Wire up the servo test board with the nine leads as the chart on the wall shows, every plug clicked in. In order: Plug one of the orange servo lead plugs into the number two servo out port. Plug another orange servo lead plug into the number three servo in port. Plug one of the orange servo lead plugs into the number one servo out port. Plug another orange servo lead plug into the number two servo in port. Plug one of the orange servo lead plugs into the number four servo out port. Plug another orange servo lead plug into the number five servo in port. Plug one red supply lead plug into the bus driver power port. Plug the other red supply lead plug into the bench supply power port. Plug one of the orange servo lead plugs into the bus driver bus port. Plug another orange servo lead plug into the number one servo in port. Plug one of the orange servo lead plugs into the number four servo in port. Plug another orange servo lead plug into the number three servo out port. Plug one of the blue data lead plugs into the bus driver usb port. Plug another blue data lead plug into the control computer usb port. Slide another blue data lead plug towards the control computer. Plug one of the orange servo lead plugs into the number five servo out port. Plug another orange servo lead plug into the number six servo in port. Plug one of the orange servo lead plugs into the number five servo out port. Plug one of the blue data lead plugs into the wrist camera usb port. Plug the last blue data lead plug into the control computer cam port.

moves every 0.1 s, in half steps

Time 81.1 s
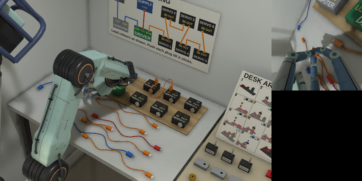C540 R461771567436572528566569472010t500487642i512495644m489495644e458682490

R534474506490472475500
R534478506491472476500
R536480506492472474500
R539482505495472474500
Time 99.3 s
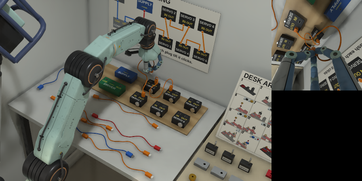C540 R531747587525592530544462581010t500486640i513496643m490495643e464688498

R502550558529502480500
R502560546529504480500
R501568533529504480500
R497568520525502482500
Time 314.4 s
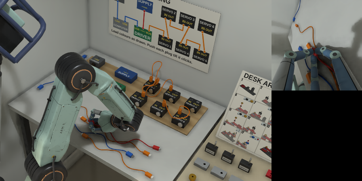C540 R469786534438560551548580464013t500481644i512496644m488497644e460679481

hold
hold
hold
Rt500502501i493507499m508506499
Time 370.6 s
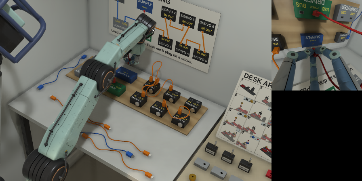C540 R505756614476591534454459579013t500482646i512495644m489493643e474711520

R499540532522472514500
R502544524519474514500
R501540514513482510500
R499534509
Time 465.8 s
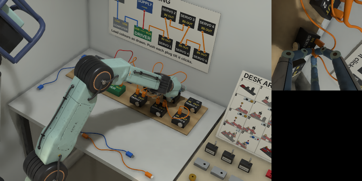C540 R560771579542563566537422551016t500476644i511496642m488497642e474690494

R500510504491500506500
R500510507488498509500
R501510505487500511500t500501500
R500512504485500509500
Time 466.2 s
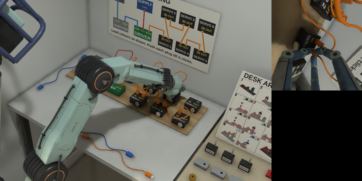C540 R560771579538570561541428556017t500475644i511496642m488497642e474691495

R501514503486500508500
R501518503491500506500
R501522503
hold
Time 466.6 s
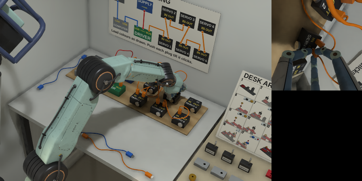C540 R560772579536574557544433560016t500477644i511496642m488497642e475692496

hold
hold
R498514503492498505500
R500510504486500508500
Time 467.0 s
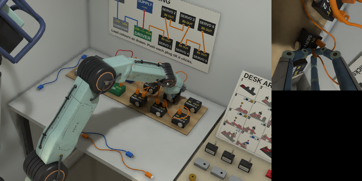C540 R560772579534576556544435561015t500477644i510497642m487497642e476693496

R500512504483500508500
R500512504483500508500
R501516503489500507500
R499518502
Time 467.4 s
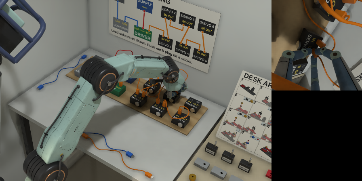C540 R561772580530582549548443567016t500477644i510496642m487497642e478695498

hold
R499518502
hold
hold
R499510502t500504503i502510504m499511504
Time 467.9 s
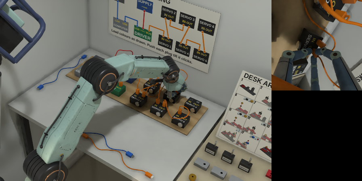C540 R561772580530582549548443567016t500477644i510497643m487497643e478695498

R499502502t500501501i494506500m507506500
R499500502t500510496i482498492m519498492
R501500503t500502501i506508502m496506502
R502500501i508509502m495508502
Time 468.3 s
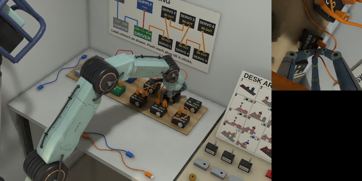C540 R560772579530583548548444568014t500483644i512501645m485503645e477695498

R501498498i509511502m494509502
R498496496i508511503m498508501
R494494491i506511503m501502500
R491488485
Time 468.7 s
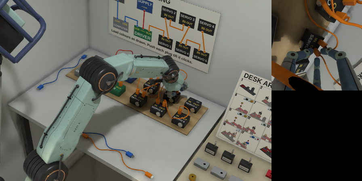C540 R560771578530583548548444568025t500481647i518512647m482511647e477694497

R489484479497500501500
R496486479489500507500m501499500
R510488480480500514500i498496499
R521490480475500518500i497494499
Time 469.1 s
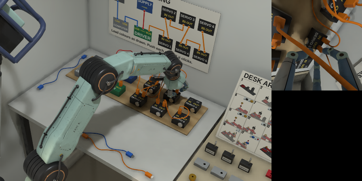C540 R560768573524589539551454573026t500481647i520514647m484510647e477694496

R525490475471500520500i496494499
R528486477469500521500
R529484483470500519500
R525484490472500518500
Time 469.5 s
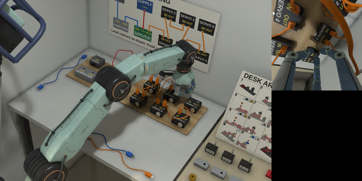C540 R565765568510598519556479580022t500481647i516509647m484510647e488707503

R518484494479500515500
R509488496485500509500
R504496498492500505500e541594525
hold
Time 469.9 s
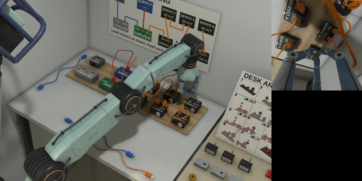C540 R567763567504599510558490581022t500481647i516509647m484510647e500728510

R498504499499500502500
R497500501
hold
hold
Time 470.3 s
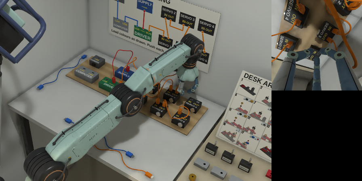C540 R567763567504600509558490581022t500481647i516509647m484510647e501731510

hold
R494478491503506499500t500498500i502502500m498501500
R487454483505512496500
R479444473506514494500t500498500
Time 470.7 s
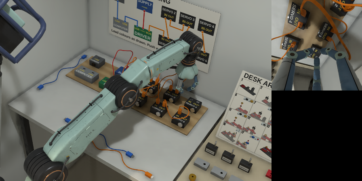C540 R565757564506599511562487578026t500479647i518511647m482511647e496719507

R477458469506516494500
R467468459506520494500
R449466441507526493500
R433466426505532491500
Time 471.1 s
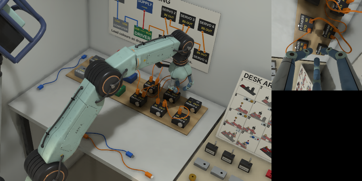C540 R556749554513598515573480565027t500479647i518511647m482511647e481696496

R421476422505532491500
R418486427503532495500
R412492430501534498500
R405496440497534501500
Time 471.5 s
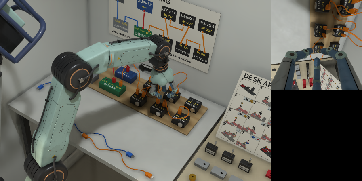C540 R538746538521597514586475544027t500479647i518511647m482511647e458679481

R401500451495534504500
R400504460495534509500
R397510470494534513500
R396512479494534517500
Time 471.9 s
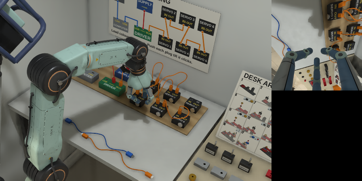C540 R516747530518598506596481521027t500479647i518511647m482511647e443674470

R399514485494532522500
R405516491495530527500
R410518497496528530500
R416518500497528531500
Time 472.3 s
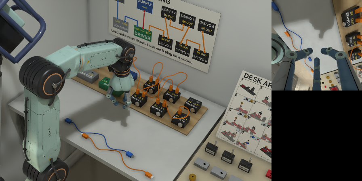C540 R495751528501600501600499499027t500479647i518511647m482511647e439672464

R419518502499526532500
R423520502502524532500
R428524503504524533500
R431524505505522534500
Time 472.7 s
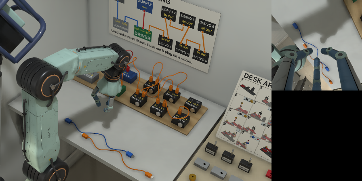C540 R478756529479598506596521481027t500479647i518511647m482511647e437672462

R435524507507522535500
R438524506507522535500
R440528506510520534500
R442530507511520532500
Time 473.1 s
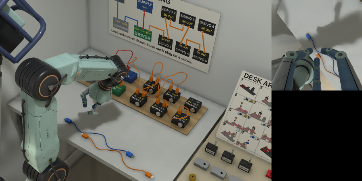C540 R464761530458589516584545469027t500479647i518511647m482511647e436672462

R445532506512520533500
R450536505513520532500
R453540504515520530500
R457546502516520531500
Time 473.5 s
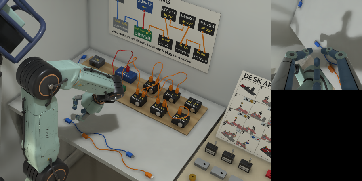C540 R453769532443575532566566464027t500479647i518511647m482511647e437672463

R464552501516518531500
R476550502513516524500
R486542501509508512500
R493528500
